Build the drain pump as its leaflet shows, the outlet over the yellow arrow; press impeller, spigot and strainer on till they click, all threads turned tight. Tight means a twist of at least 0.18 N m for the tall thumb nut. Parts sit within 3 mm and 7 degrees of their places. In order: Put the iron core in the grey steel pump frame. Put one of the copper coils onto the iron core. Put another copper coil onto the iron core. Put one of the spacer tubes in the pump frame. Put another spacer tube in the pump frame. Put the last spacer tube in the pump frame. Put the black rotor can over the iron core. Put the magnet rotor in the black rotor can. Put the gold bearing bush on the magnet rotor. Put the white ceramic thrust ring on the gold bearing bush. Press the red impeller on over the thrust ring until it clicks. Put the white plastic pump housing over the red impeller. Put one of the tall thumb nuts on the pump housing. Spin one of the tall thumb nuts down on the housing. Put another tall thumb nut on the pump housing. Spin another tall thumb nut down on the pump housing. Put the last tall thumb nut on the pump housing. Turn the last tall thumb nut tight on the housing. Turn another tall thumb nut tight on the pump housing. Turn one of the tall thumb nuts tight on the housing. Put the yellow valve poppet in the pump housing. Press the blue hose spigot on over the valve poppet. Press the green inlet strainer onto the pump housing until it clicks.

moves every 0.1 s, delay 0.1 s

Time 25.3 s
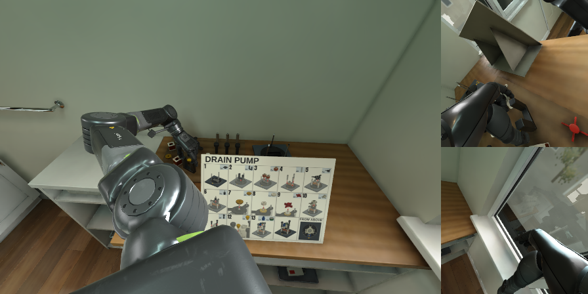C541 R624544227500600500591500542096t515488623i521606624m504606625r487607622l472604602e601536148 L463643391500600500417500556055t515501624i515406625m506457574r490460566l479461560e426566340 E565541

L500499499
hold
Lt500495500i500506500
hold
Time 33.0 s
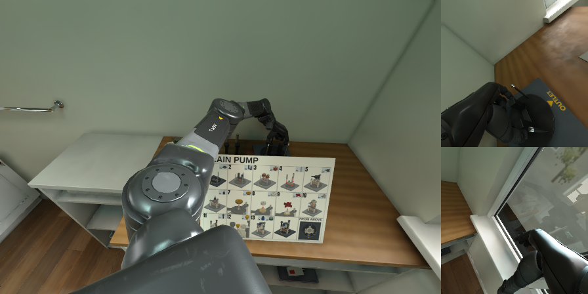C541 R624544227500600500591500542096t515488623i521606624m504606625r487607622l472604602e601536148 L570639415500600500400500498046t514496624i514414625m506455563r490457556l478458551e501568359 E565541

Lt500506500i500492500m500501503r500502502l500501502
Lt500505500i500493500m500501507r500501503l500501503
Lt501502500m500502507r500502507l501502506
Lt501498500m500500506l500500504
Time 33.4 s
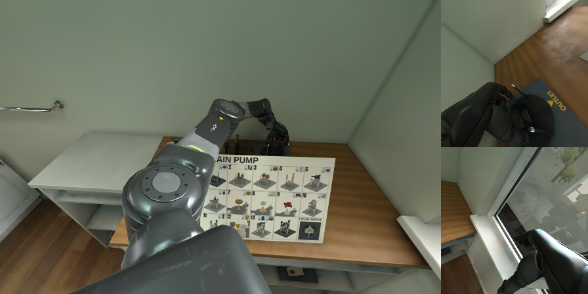C541 R624544227500600500591500542096t515488623i521606624m504606625r487607622l472604602e601536148 L570639415500600500400500498054t514501624i514407625m506457568r490458558l478459553e501568358 E565541

L499492498m500500505r500501503l500500502
L498476498t500499500r500500502l500500502
L490465500501497500500r500500502
L472469502501489500500
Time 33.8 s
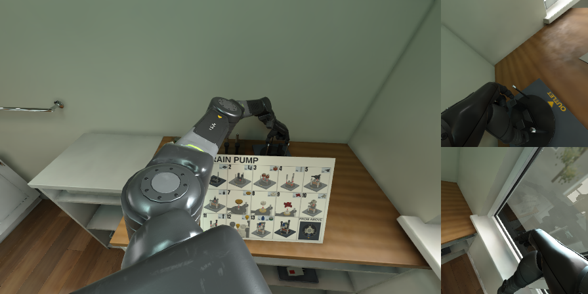C541 R624544227500600500591500542096t515488623i521606624m504606625r487607622l472604602e601536148 L569634414500600500400500498052t515499624i514407625m506457574r490459563l478460557e496563360 E565541

L454483504500481500500r500500502l500500502
L444495505499477500500r500500502
L443501504499476500500
L442503504500475500500l501501501
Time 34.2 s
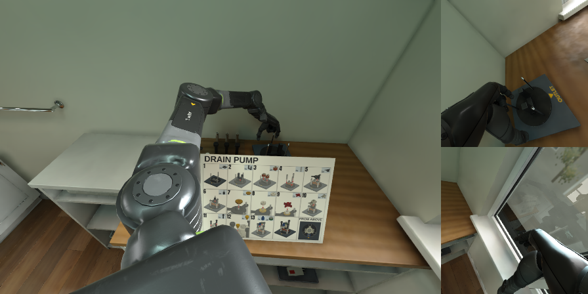C541 R624543227500600500591500542096t515488623i521606624m504606625r487607622l472604602e601536148 L552628417499600500404499473052t515499624i514407625m506457574r490459566l478460559e472556362 E565541

L443502504500475500500
L443502504500476500500
L443502505500476500500
L442503505500476500500
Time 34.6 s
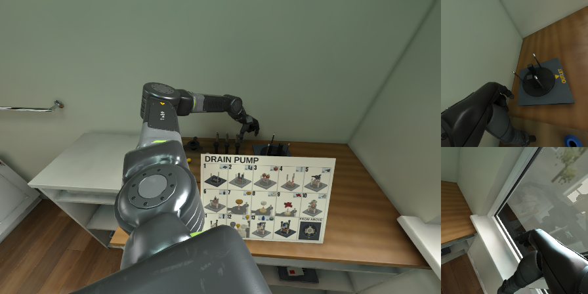C541 R624544227500600500591500542096t515488623i521606624m504606625r487607622l472604602e601536148 L529630419499600500418499443052t515499624i514407625m506457574r490460566l479461560e452556357 E565541

L442503505500475500500
L443503505500475500500
L443503505500476500500
L443503505500476500500e472503481
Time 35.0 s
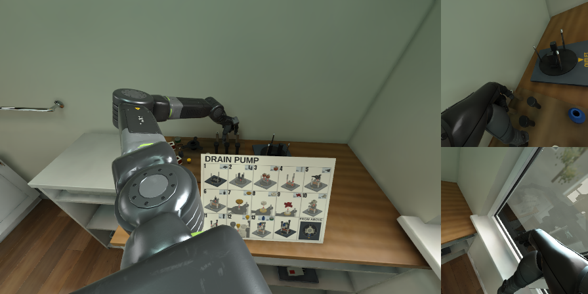C541 R624543227500600500591500542096t515488623i521606624m504606625r487607622l472604602e601536148 L506632422500600500442500419052t515499624i514407625m506457574r490460566l479461560e438557350 E565541

L443503505500476500500
L443503505500476500500
L442504506500475501500
L443504506500475501500
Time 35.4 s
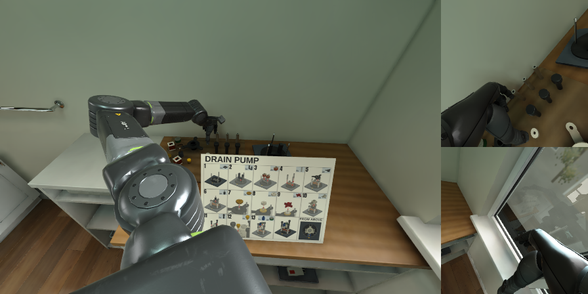C541 R624543227500600500591500542096t515488623i521606624m504606625r487607622l472604602e601536148 L484634424500600500471500404052t515499624i514407625m506457574r490460566l479461560e428557343 E565541

L444503505500476501500e486503487
L443503505500476500500
L443503505500476500500
L443503506500476500500
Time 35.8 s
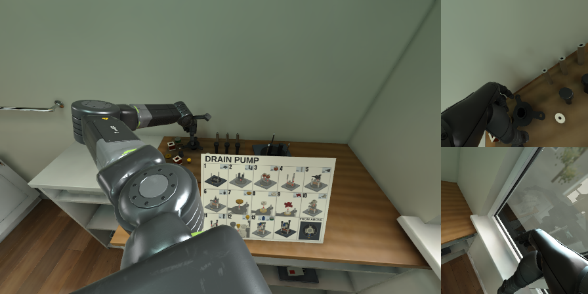C541 R624543227500600500591500542096t515488623i521606624m504606625r487607622l472604602e601536148 L464635426500600500501500400052t515499624i514407625m506457574r490460566l479461560e424558339 E565541

L445503506500476501500
L447503505500477501500e498505498
L455506504500480501500
L471513502500487500500
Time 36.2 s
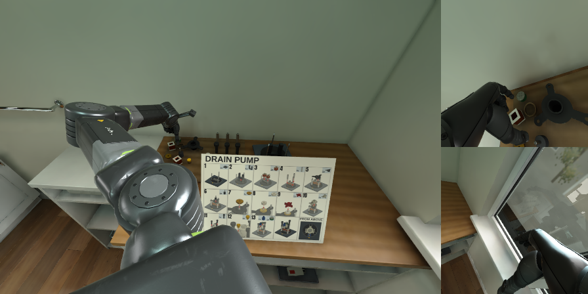C541 R624543227500600500591500542096t515488623i521606624m504606625r487607622l472604602e602536148 L439637429500600500536499407052t515499624i514407625m506457574r490460566l479461560e422559337 E565541

L486516501500494500500
L496511500
hold
hold
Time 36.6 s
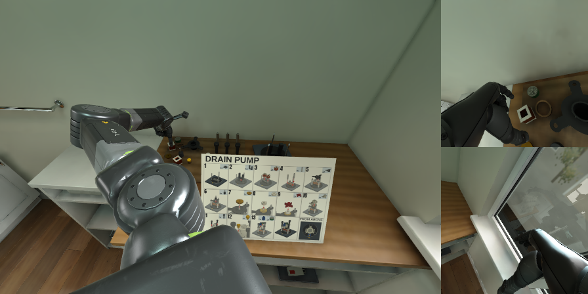C541 R624543227500600500591500542096t515488623i521606624m504606625r487607622l472604602e602536148 L433643429501600499544499410052t515499624i514407625m506457574r490460566l479461560e424560338 E565541

hold
hold
hold
L502499500
L503500500
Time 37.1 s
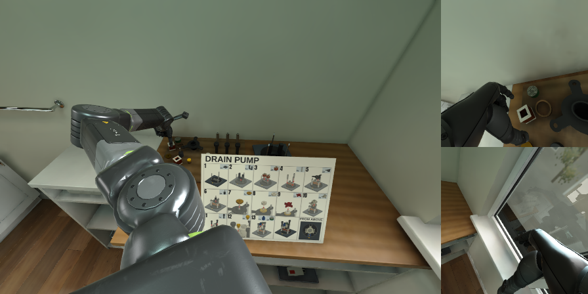C541 R624543227500600500591500542096t515488623i521606624m504606625r487607622l472604602e602536148 L433643430500600499544499410052t515499624i514407625m506457574r490460566l479461560e424560339 E565541

L503499500500499500500
hold
hold
hold
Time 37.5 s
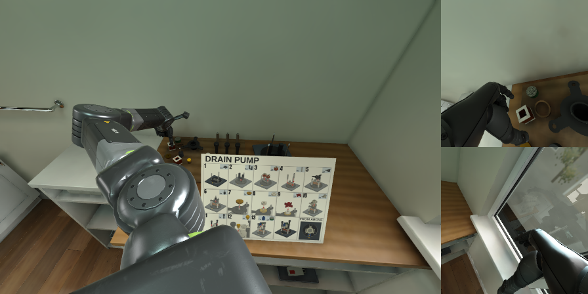C541 R624543227500600500591500542096t515488623i521606624m504606625r487607622l472604602e602536148 L433643430500600499545499411052t515499624i514407625m506457574r490460566l479461560e424560339 E565541

L501504500501502500500t500496500i501505500
L502509501501504501500t500490500i501510500
L502512501t500489500i500512500
L502511501500501500500t500498500i500502500
L502511500t500491500i500510500m500500499r500500498l500500498
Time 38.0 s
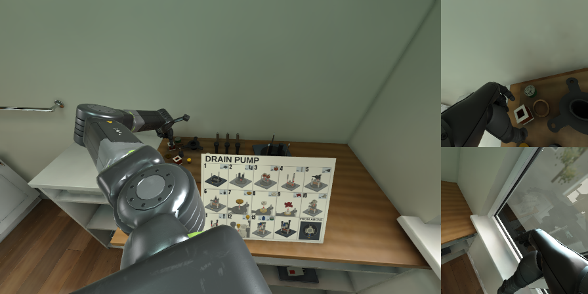C541 R624543227500600500591500542096t515488623i521606624m504606625r487607622l472604602e602536148 L433647430500600500542500409038t515490625i515417625m506457574r490460566l479461560e426561341 E565541

L501510499t500498500i500503500m500500501r500501500l500500499
L501506499t500497500
Lt500497500i500504500m500500501r500500501
L501499499t500499500i500499500l500500501
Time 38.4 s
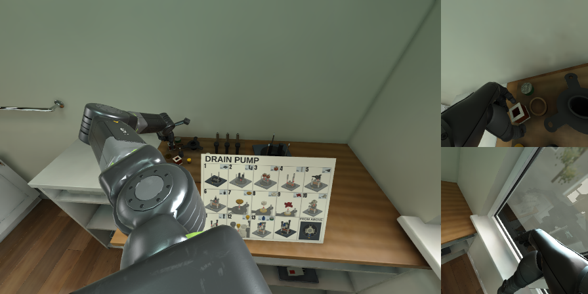C541 R624543227500600500591500542096t515488623i521606624m504606625r487607622l472604602e602536148 L434650430500600500542500409033t515487625i515421625m506457574r490460566l479461559e427561342 E565541

Li500499500
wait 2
Lt500497500i500503500
Lt500495500i500505500
Li500505500
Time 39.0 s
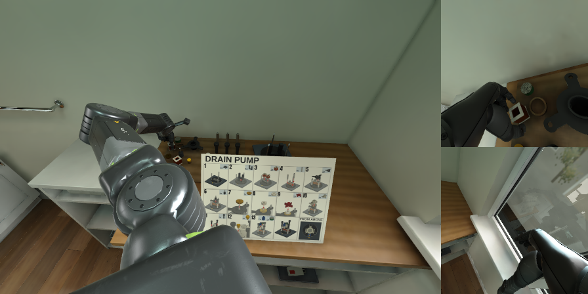C541 R624543227500600500591500542096t515488623i521606624m504606625r487607622l472604602e602536148 L434650430500600500542500409030t515484625i515422625m506457574r490460566l479461560e427561342 E565541

Lt500495500i500505500
Lt500496500i500505500
Lt500496500i500505500
Lt500495500i500505500
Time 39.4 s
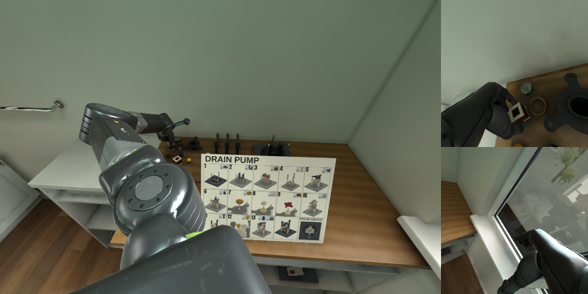C541 R624543227500600500591500542096t515488623i521606624m504606625r487607622l472604602e602536148 L434650430500600500542500409022t515479625i515428625m506457574r490460566l479461560e427561342 E565541

Lt500495500i500505500
Lt500495500i500505500
Lt500499500i500502500
Lt501492498i501507498m500500499r500500499l500500499
Lt501486496i502514496m500500497r500500497l501500497
Lt501482495i502518495
Li502517495m500500497r500500497l501499497
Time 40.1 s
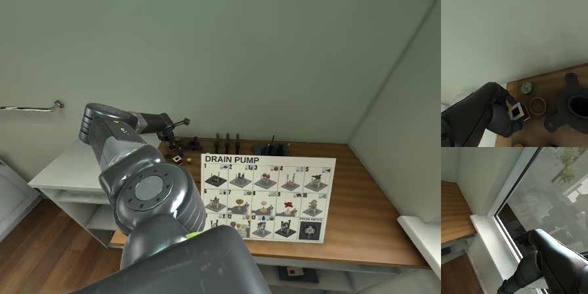C541 R624543227500600500591500542096t515488623i521606624m504606625r487607622l472604602e602536148 L433650430500600500542500409014t515474624i515433625m506457573r490460564l479461558e427561342 E565541

L501495499t501482495i502518495m500500497r500500497l501499497
L501481499m500500497r500500497
L503466499500501500500m500500497r500500497l500500498
L511459498500504500500m500500497r500500497l500500498
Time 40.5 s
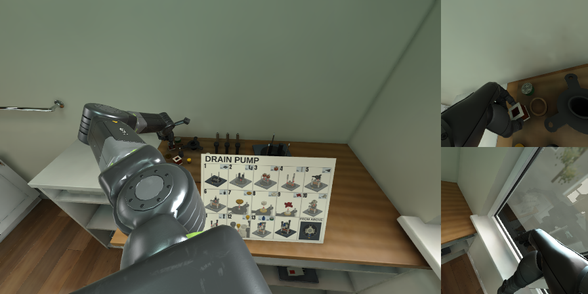C541 R624543227500600500591500542096t515488623i521606624m504606625r487607622l472604602e602536148 L434646430500600500542500409014t515474624i515433625m506457569r490460561l479460555e425560339 E565541

L521463497500509500500
L533474495500514500500m500500497r500499498l500499498e494498495
L542486495500518500500
L547492494500520500500
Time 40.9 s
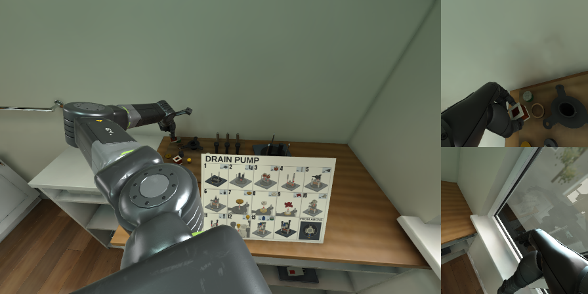C541 R624543227500600500591500542096t515488623i521606624m504606625r487607622l472604602e602536148 L441635430500600500532500405014t515474624i515433626m506457566r491460558l479460553e422558337 E565541

L548493494500520500500m500499498r499499499l500499499
L547493494500520500500
L547493494500520500500
L547493494500520500500m500499499r500499499
